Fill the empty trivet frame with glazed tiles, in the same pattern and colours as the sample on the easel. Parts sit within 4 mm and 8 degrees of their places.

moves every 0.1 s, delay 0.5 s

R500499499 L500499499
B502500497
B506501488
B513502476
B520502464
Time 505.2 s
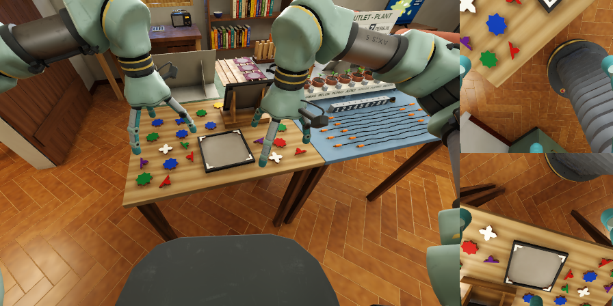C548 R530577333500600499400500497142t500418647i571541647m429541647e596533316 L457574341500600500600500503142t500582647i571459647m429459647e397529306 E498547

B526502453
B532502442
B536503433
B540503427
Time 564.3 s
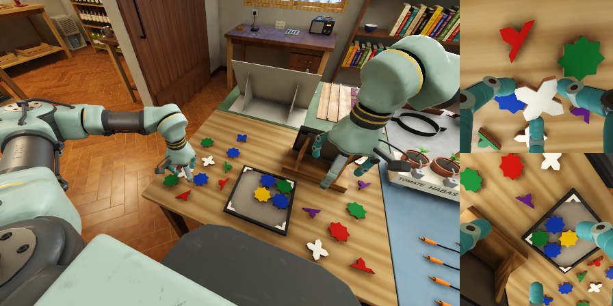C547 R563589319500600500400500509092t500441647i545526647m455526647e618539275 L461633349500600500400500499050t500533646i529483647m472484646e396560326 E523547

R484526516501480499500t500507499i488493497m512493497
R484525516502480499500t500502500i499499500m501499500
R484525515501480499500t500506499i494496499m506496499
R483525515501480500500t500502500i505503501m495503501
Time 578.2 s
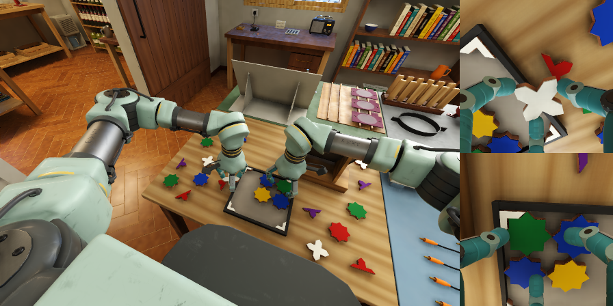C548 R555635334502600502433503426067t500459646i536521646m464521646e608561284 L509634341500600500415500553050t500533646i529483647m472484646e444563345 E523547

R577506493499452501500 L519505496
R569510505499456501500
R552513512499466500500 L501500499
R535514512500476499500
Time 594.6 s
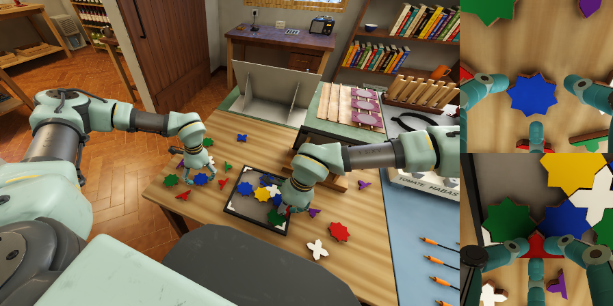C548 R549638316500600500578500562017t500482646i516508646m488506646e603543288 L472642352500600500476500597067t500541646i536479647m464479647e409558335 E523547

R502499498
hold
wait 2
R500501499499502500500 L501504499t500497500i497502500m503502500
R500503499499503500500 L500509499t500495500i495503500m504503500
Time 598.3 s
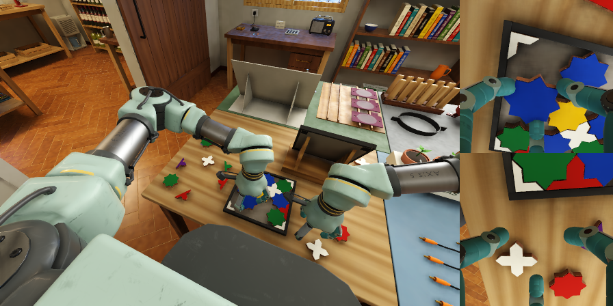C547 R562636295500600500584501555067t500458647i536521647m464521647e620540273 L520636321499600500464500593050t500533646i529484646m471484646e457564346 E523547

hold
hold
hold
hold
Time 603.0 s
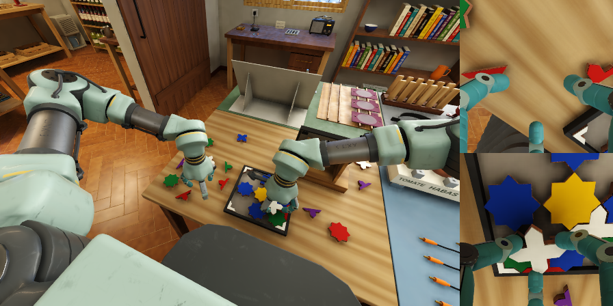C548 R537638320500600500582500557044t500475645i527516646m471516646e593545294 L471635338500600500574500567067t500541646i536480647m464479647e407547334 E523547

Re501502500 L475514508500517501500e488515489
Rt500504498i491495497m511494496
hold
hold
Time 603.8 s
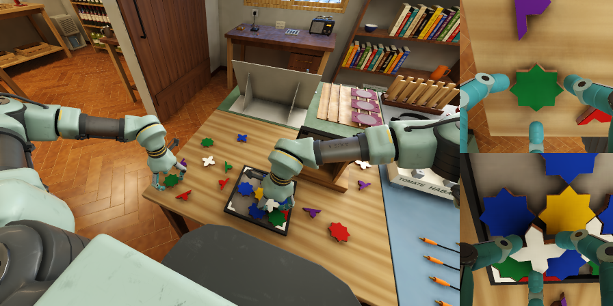C548 R536639321500600500582500558043t500476644i528513646m471515646e593546295 L443642349500600500599500510067t500541646i536480647m464479647e388552319 E523547

L502498498
R501498498
hold
hold
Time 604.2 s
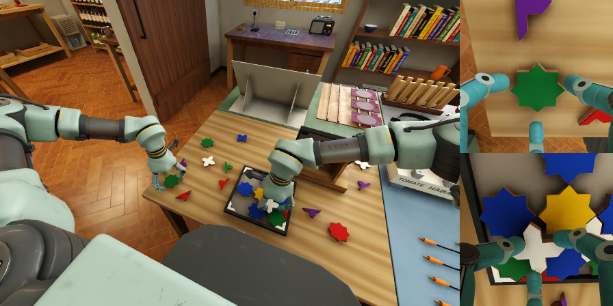C547 R536639321500600500582500557041t500477644i528513646m471514646e592546295 L443642349500600500599500510067t500541646i536480647m464479647e388552319 E523547

hold
R501499499
hold
R501499499500501500500 L501499499t500496500i495502499m504502500
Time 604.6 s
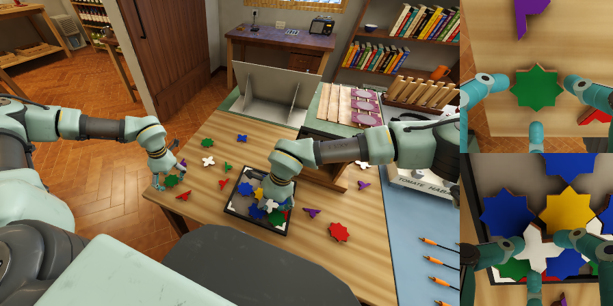C547 R536639321500600500582500558041t500477644i528513646m471514646e592546295 L444642349500600500599500510067t500541646i536480647m464479647e388552319 E523547

R501499501496508503500 L501504499m504503500
R501499503493515505500 L501509499t500495500i495502500m504503500
R501500503491515507500 L500510498t500495500i496502500m504503500
R501501502493509506500 Lt500495500i496502500m505503500
R501501500495504504500 Lt500495500i496503500
R500500499498501502500 Lt500501500i501500500m505502500
L500499499t500498499i497502499m503502499
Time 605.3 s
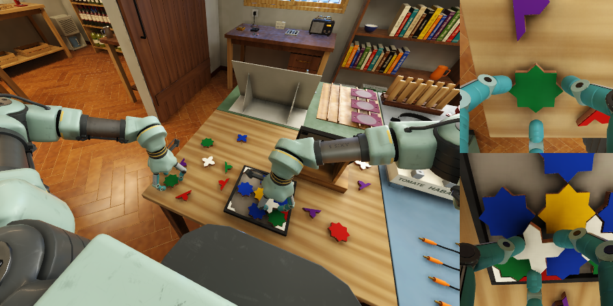C547 R537639322498600497585504552041t500477644i528513646m471514646e594547294 L444644349500600500599500510059t500538646i532481646m467481647e388553319 E523547

Lt500494498i492505497m507504497
Lt500490497i487507496m510506496
Lm511506496
hold
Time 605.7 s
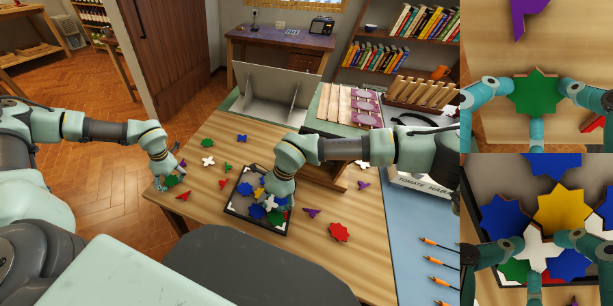C548 R536639322492599491589512544041t500477644i528513646m471514646e595550294 L444645348500600500599500510053t500534647i530482647m470483647e388554319 E523547

Li489506497
R501499498
R501501499500500501500
R501502499
R501503499500500502500
R501502499
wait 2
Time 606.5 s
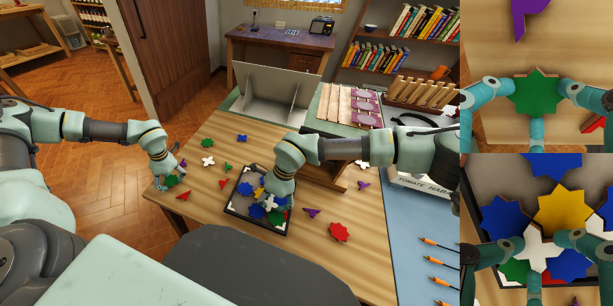C547 R536639322492599491589512544041t500477644i528513646m471514646e595550294 L444646349500600500599500510050t500533646i529483646m471484646e388554320 E523547

hold
Rt500499500i492499498m510498498 L505489497
Rt500494501i497502499m504501499 L511480494
R500499498t500487502i503505501m499504501 L527473489
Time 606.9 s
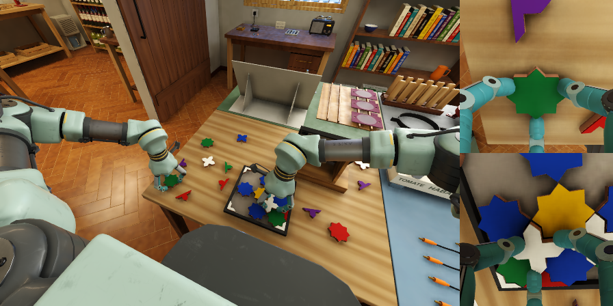C547 R536641322490599490589513544041t500477644i528513646m471514646e596552293 L444646349500600500599500510050t500533646i529483646m471484646e388554320 E523547

Rt500486502i505506501m497505500 L543473482
R500499498501500499500i505507501m497505500 L561479475500499500500
R501498499i505506501m497504500 L573485470e552497542
R503494500501502499500i504506501m499501500 L581491467e566500546
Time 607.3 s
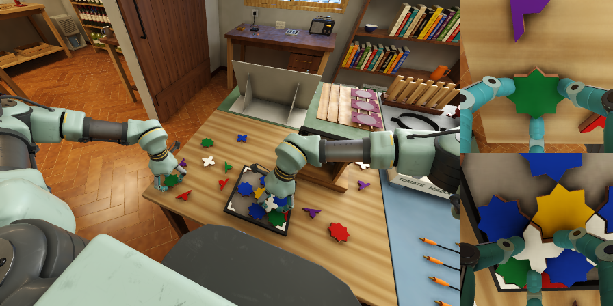C548 R537641322490599490589513544042t500476645i528513645m470514646e596552293 L445643348500600500599500510050t500533646i529483646m471484646e389553320 E523547

R507488501501505499500i504504501 L584495466500499500500e576502546
R518478502500512498500i502502501 L584498465
R531469502500517497500i499498500 L583500465
R546460500500520497500 L577502467
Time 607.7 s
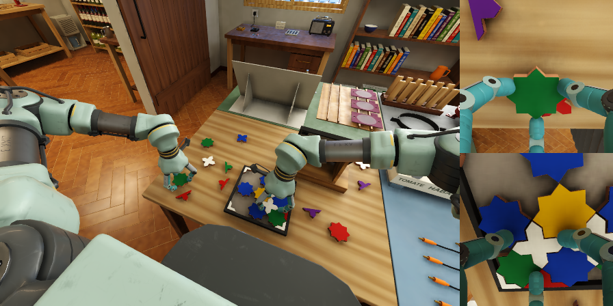C547 R536641322491599491589512544058t500463646i532518646m467519646e596551293 L461637342500600500599500511050t500533646i529483646m471484646e398551328 E523547

R556456496500519497500 L570504470500499499500
R562455493500516498500 L553505477
R563456490500512498500 L537506483
R564459489500509498500 L520504491
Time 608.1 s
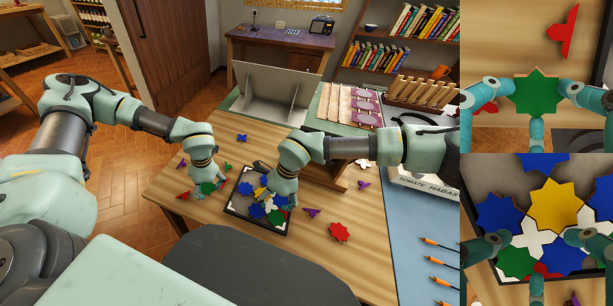C548 R541635323492599492593510535062t500462647i535521647m467519646e599547291 L487635331499600500599501512050t500533646i529483646m471484646e423552341 E523547

R564461488500507498500
R565463489501506498500
R567465490501505498500
R569469492501504498500
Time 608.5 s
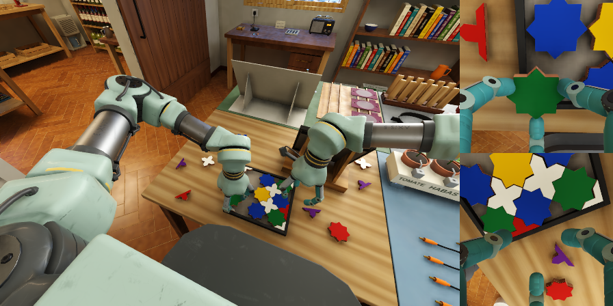C547 R559621322493600494598508517060t500462647i533519647m467519646e611536281 L506637323500600500599500513050t500533646i529483646m471484646e444556346 E523547

R571473495501503498500
R572481500501503498500
R572489505501503498500
R570503513501503498500
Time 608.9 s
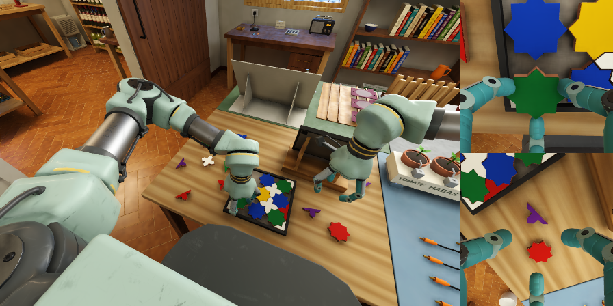C547 R580609319494600496599506510060t500462647i533519647m467519646e623529266 L509638322500600500599500513050t500533646i529483646m471484646e446557346 E523547

R565516520501504497500
R555531528501505497500
R544542535501506497500
R532554539501507498500 L499499499
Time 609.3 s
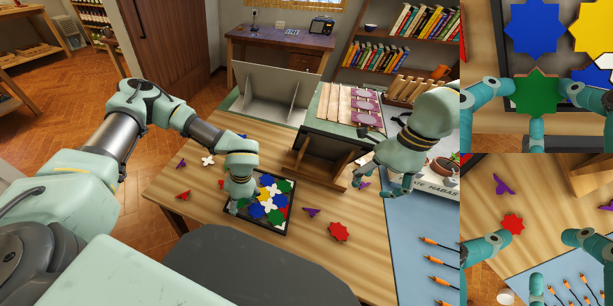C547 R603603318496600497600505506060t500462647i533519647m467519646e629526256 L509638323500600500599500513050t500533646i529483646m471484646e446557346 E523547

R522563541502507498500
R514567539502507498500
R507564534502506498500
R503553526502505498500
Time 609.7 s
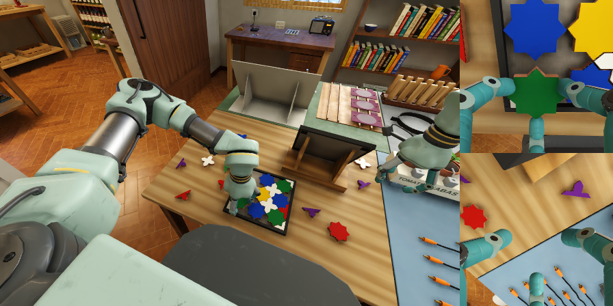C547 R622610326497600498600503501060t500462647i533519647m467519646e628532259 L509638323500600500599500513050t500533646i529483646m471484646e446557346 E523547

R500539518
R498523509
R498511504
Lt500492498i489507496
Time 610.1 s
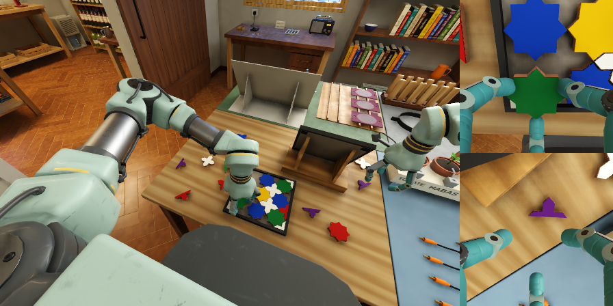C548 R629631339499600499600501493060t500462647i533519647m467519646e621549272 L509638322500600500599500513050t500533646i529483646m471484646e446557346 E523547

R498500499
hold
hold
hold
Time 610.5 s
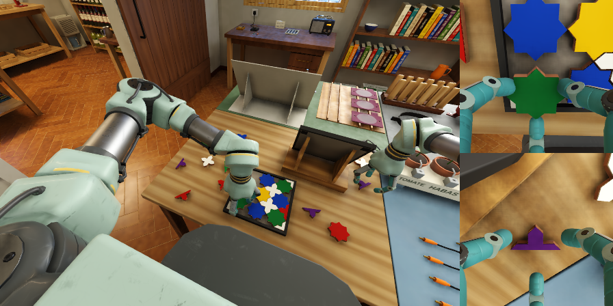C548 R630641344500600500600500491060t500462647i533519647m467519646e615558278 L509638322500600500599500513050t500533646i529483646m471484646e446557346 E523547

hold
R498497498 L498499500
hold
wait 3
Rt500505500i496497500m504498500 L499502499
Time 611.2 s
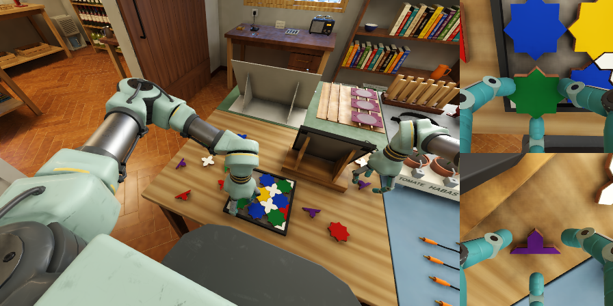C548 R630641344500600500600500491060t500462647i533519647m467519646e615558278 L509638322500600500599500513050t500533646i529484646m471484646e446557346 E523547

R498499499 L500504499
Rt500505500i496497500m504498500 L499505499
Rt500505500i496498500m504497500 L500504499
Rt500505500i495498500 L499504499
R499500498t500505500i495498500m504498500 L500504499
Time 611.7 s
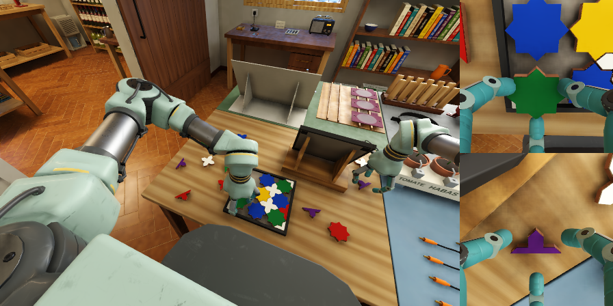C548 R630641344500600500600500491059t500463647i533519647m468519646e615558278 L508638323500600500599500513050t500533646i529484646m471484646e446557346 E523547

R499504498t500505500i496498500m504498500
R499508498t500505500i496497500m504498500
R499508498t500505500i496497500m504498500
R499505498t500505500i496497500m504498500
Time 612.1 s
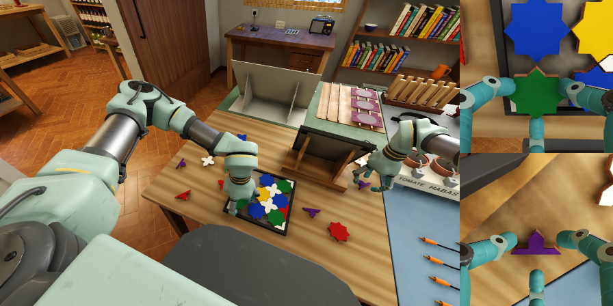C548 R629641344500600500600500491047t500470646i528516647m472516646e615558278 L508640323500600500599500513050t500533646i529484646m471484646e446559346 E523547

Rt500505500i496498500m504498500
Rt500505500i495498500m504498500
Rt500505500i495498500m504498500
Rt500505500i496497500m504497500
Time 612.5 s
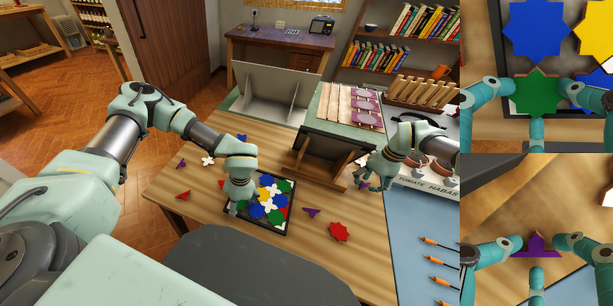C548 R630644344500600500600500491036t500476646i523513647m477514646e614560279 L508641323500600500599500513050t500533646i529484646m471484646e446559346 E523547

Rt500505500i496497500
Rt500499500i500499500m504497500
Rm504498500
Rt500504498i495496497m503498498
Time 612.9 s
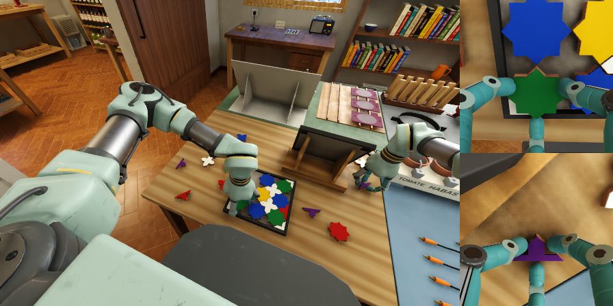C548 R629644344500600500600500491025t500482647i518511647m481512646e614560279 L508641323500600500599500513050t500533646i529484646m471484646e446559346 E523547

Rt500509496i490494495m506497496
Rt500509497m506496496
hold
hold
R499488497 Lt500496499i495503499m505503499
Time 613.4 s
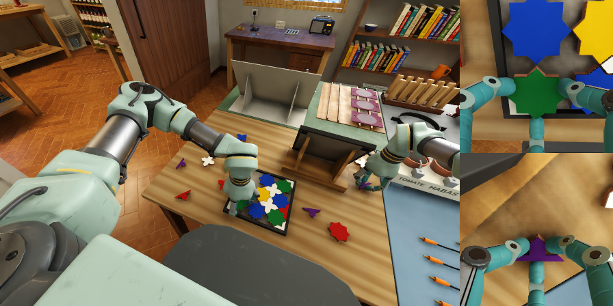C547 R630644344500600500600500491022t500482647i517510647m484509647e614560279 L508641323500600500599500513050t500533646i529484646m471484646e446559346 E523547

R499475494 Lt500501500i499500500m501500500
R500455488 Lt500502500i501499500m499499500
R498440481500499500500 Lt500503500i502499500m498499500
R494428471500498500500 Lt500503500i503498500m497498500
